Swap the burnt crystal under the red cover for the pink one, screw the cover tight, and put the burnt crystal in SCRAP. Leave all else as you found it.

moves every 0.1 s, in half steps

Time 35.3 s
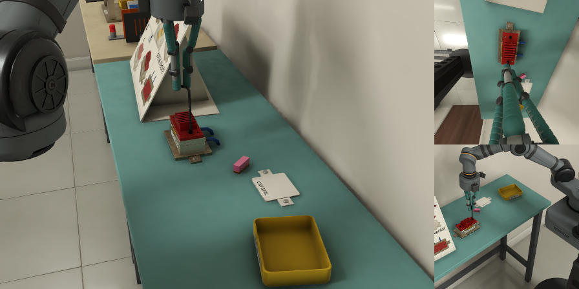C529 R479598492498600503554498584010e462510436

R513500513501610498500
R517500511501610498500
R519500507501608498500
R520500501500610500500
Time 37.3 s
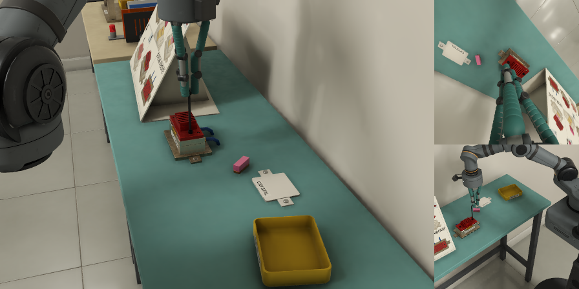C529 R483598484498600496400498491010e464513432

R491500500500548500500e499510493
R496500500500526500500e500510496
hold
R499500502500502500500
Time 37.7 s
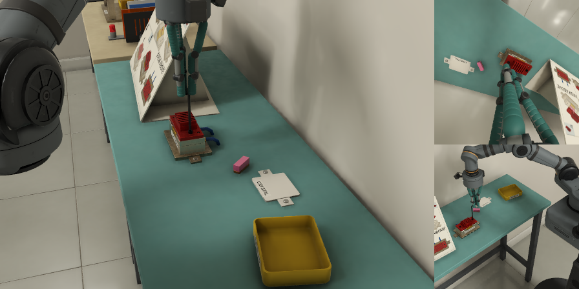C529 R482598484498600496400498508010e464515432

hold
hold
R501506498
R502512501
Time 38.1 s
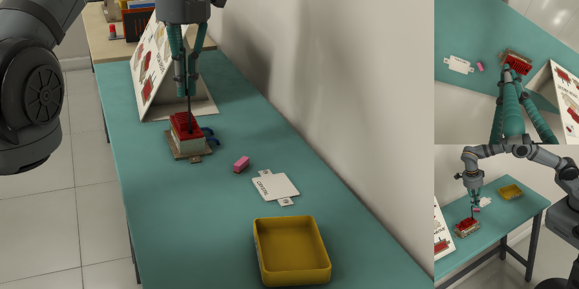C529 R482599484498600496400498508010e464515432

R502510501
hold
hold
hold
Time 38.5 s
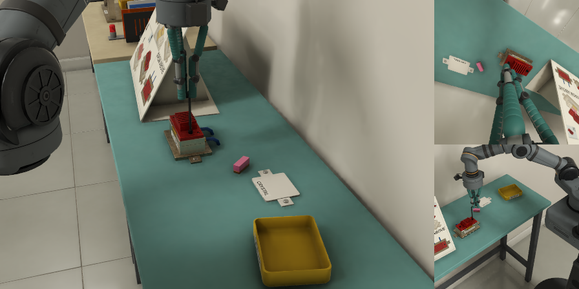C529 R482600484498600497400498508010e464515432

R504500500500476500500
R509502500500450500500
R513502502500428500500
R516502504502412501500
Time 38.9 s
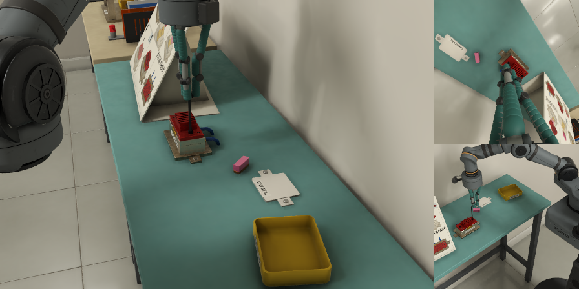C529 R484600484499600496406498466010e464515433

R516502508502400501500
R515502510502392501500
R513502515500388500500
R511500519502388501500
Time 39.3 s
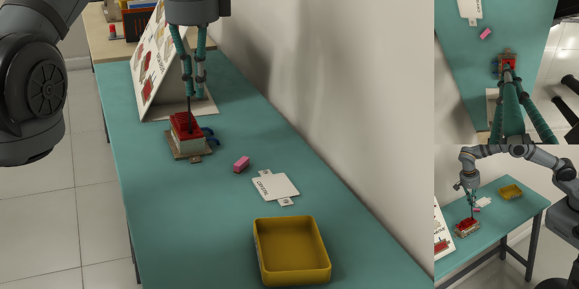C529 R487600487502600497460498408010e465514435

R506500519502390501500
R504500520502390501500e498502508
R499500520502390501500e498506508
R495500520501390503500
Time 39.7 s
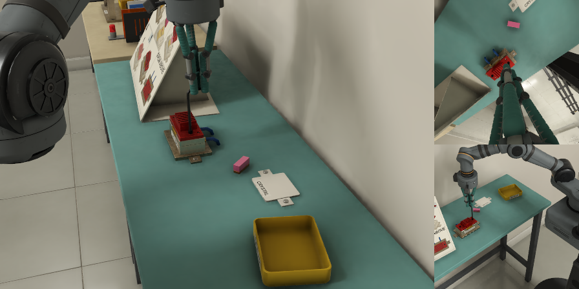C529 R488600491503600499541498409010e465514437

R491500518502388501500
R487500516502388501500
R485500513502390501500
R482500509499390502500
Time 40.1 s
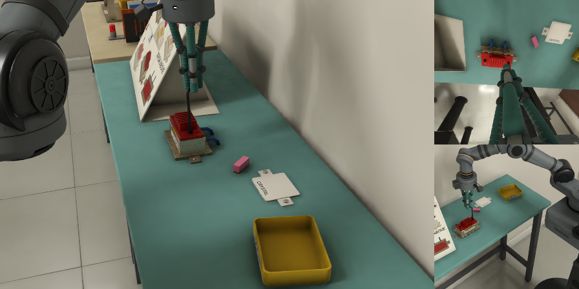C529 R485600494502600502596499471010e463513438

R482500504499390502500
R481500502501390503500
R480500495502390501500
R481500493500390500500e494498490
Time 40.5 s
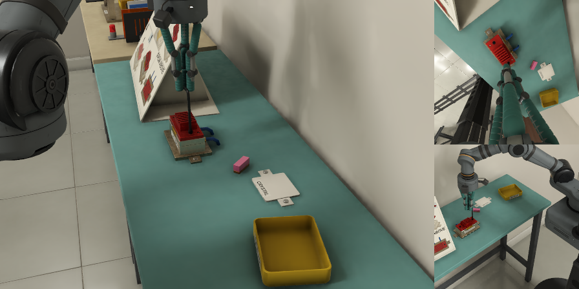C529 R480600494500600504586498551010e462511438

R483500489499390502500
R487500487499390502500
R491500482499390502500
R494500481500392500500
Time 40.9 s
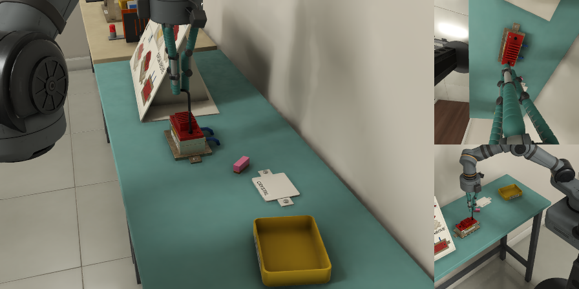C529 R478600491497600502520499598010e461510436

R498500481500398500500
R500500482500410500500
R502500487498428499500
R502500492498450499500
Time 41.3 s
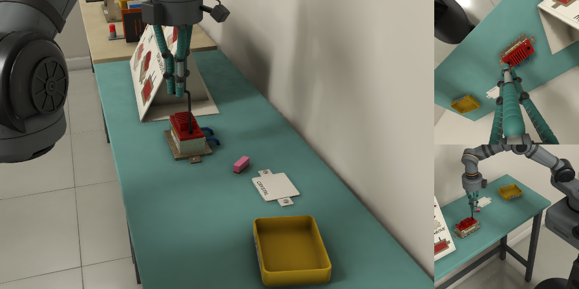C529 R478600488497600500459499591010e462508434

R502500496498474499500
hold
R500500500500498500500
hold
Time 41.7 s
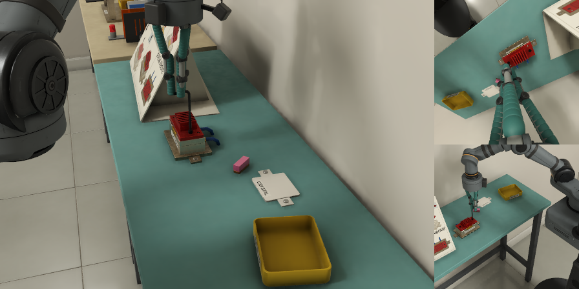C529 R478600487497600499452499588010e461508435

hold
R501494503500508500500
R502486505499518502500
R501488507500534500500
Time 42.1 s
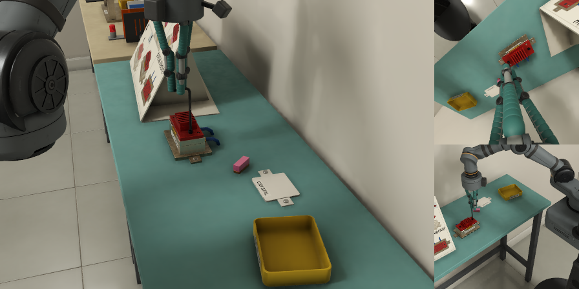C529 R478598488496600499461499592010e462508435

R497496510500550500500
R496502512500570500500
R501502516500588500500e502512501
R504500518500600500500
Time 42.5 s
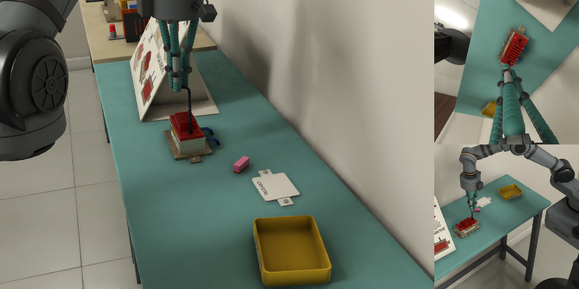C529 R478598491497600501518499598010e462509436

R509498518500606500500
R512500517501610498500
R513502513501610498500
R515500510500608500500
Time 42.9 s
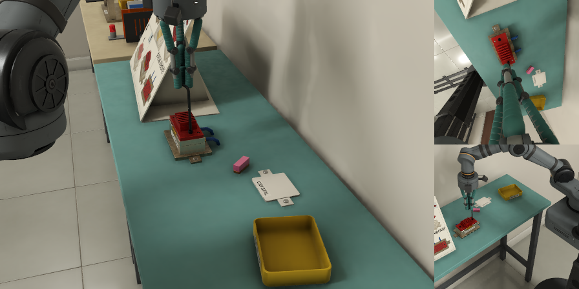C529 R480598494499600504584499554010e462510437

R520498505500610500500
R521500502500610500500e507510499
R519500498501610498500e505512498
R517500493499610497500
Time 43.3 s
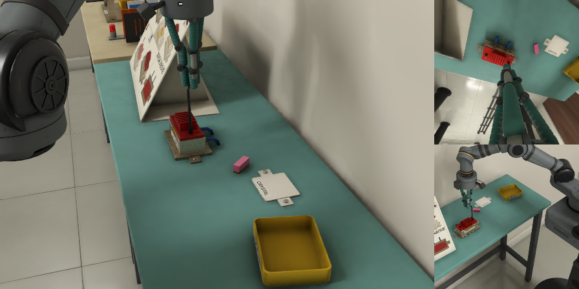C529 R485598494502600503596499474010e463512437

R516498490500610500500
R513500487500610500500
R513500484500610500500
R509500482498610499500
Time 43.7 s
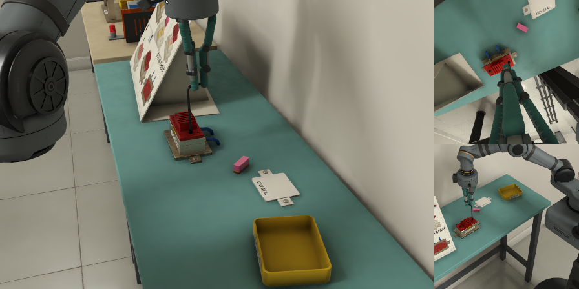C529 R488598491504600501545499411010e464512436

R504500482498608499500
R498500481501608498500e501504489
R495500479501610498500
R492500480500610500500
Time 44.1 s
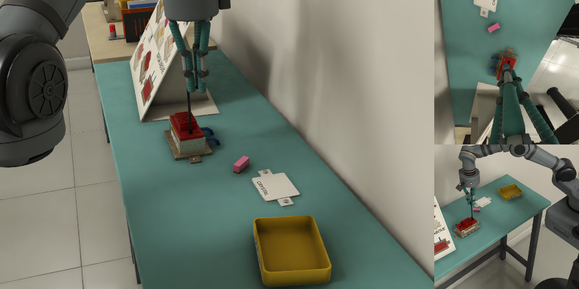C529 R487598487504600498465500406010e464513434

R490500484499610502500
R486500488497610501500
R483500489498608499500
R483500494499598497500
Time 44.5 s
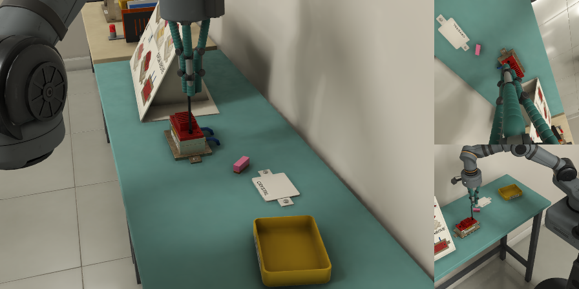C529 R484598484501600496408499462010e464513433

R484500496500588500500e497506492
R487500500500570500500e498510495
R491500500500550500500
R496500500500528500500
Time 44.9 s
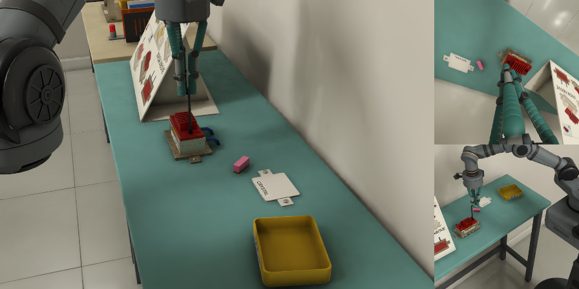C529 R482598484499600497400499508010e463514432

hold
hold
R500506500
R500512500
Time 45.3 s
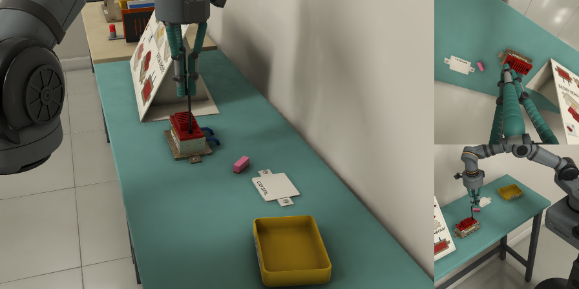C529 R482599484499600496400499510010e464514432

hold
hold
R500500500
hold
R500500500500496500500
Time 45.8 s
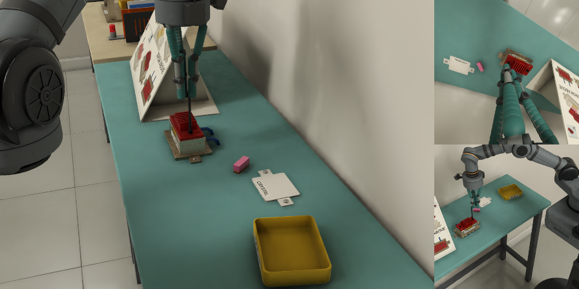C529 R482600484499600497400499509010e464515432

R504502500500478500500
R509502500500454500500
R513502502502428501500
R516502504502410501500
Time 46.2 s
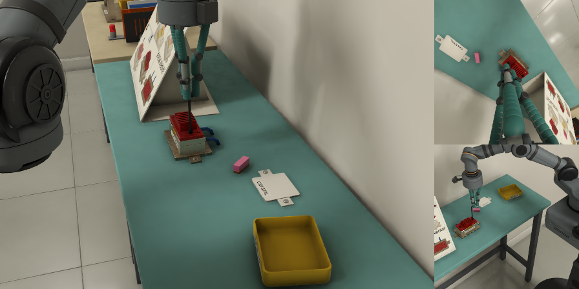C529 R484600484500600497405499468010e464514432

R516500508502398501500
R516500513500392500500
R514500516500390500500
R512502517502388501500
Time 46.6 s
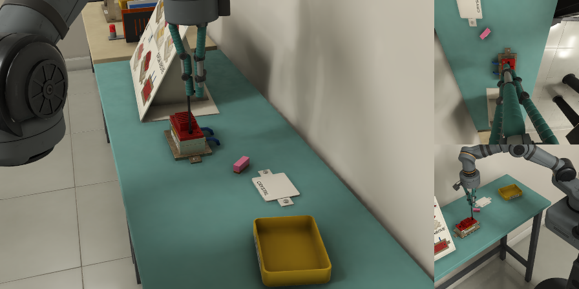C529 R487600487502600497459498409010e465513435

R506502519502388501500
R504502520502388501500e499504506
R499500520502390501500e499506506
R496500518502388501500e499504506
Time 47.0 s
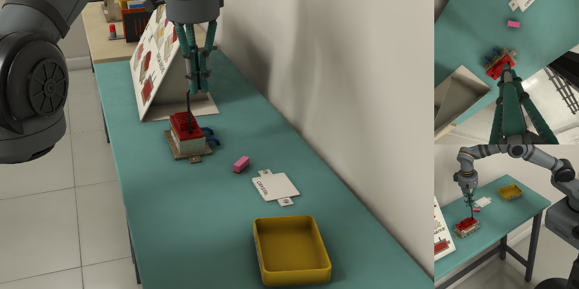C529 R487600491503600500541499409010e465514437

R491500518502388501500
R487500516500390500500
R485500513500390500500
R484500510501388503500
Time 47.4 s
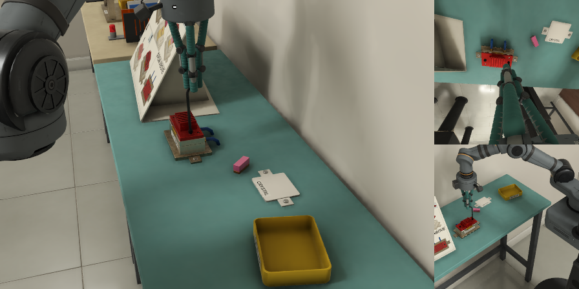C529 R484600494502600502595499470010e463513438

R482500504501388503500
R481500502502390501500
R481500497500390500500
R481500493500390500500
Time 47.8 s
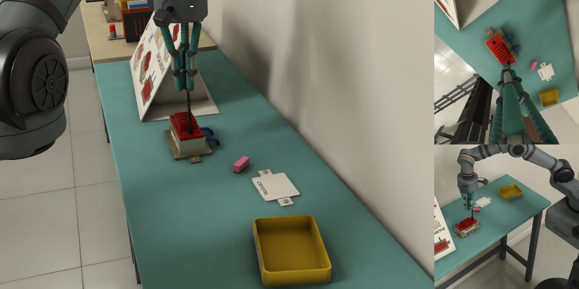C529 R480600494500600503586499552010e462511438

R483500489499390502500
R487500485499388502500e500502491
R490500484499388502500e500500491
R494500481500392500500
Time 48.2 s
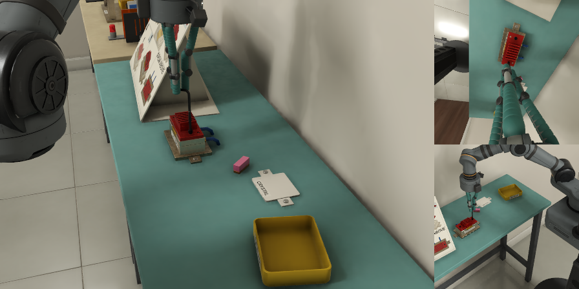C529 R478600491497600502519499598010e462510436

R497500483500398500500
R501500485500410500500
R502500487500430500500
R503500490500448500500
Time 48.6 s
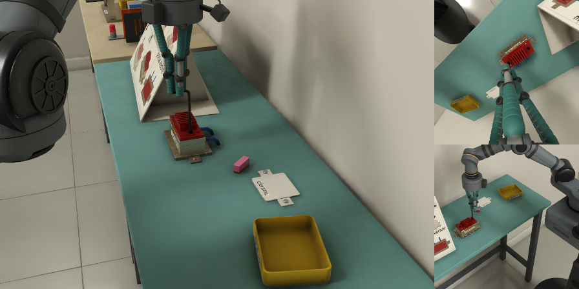C529 R478600488497600500459498591010e462508434

R503500495498472499500
hold
hold
hold
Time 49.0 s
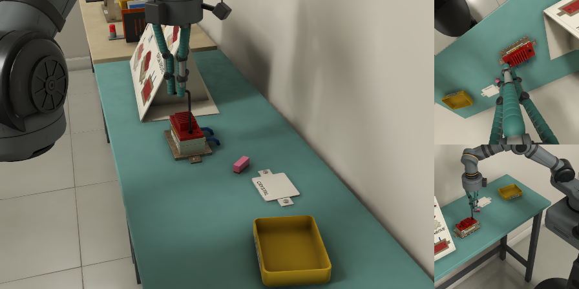C529 R478600487497600499452499588010e462508435

R499494502500508500500
R500488504500518500500
R499490506500532500500
R498496508500550500500
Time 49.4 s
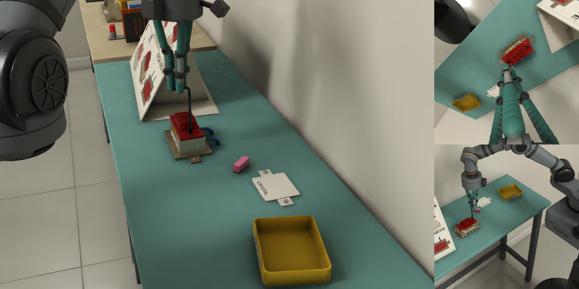C529 R478598488497600500469499595010e461508435

R498500513500570500500
R501500516501588498500
R504500518501600498500e501510507
R506500519500606500500e503512508
